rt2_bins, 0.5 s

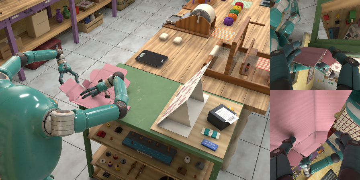R 466 11 906, -51 64 -58, -80 -10 59, 109, tips 0 -63 146, 12 62 147, -12 64 146. L 522 223 871, -33 -76 -57, 94 -32 -11, 80, tips 0 49 146, 12 -48 147, -12 -48 147. Base. Camera -493 -967 2057, 65 42 -63, 56 -83 2

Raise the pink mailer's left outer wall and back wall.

0 132 123 150 128 128 128 10 128 126 128 128 128 128 128 128 128 84 171 138 128 128 128 92 128 128 128 128 128 128 128 127 128 128 128 128
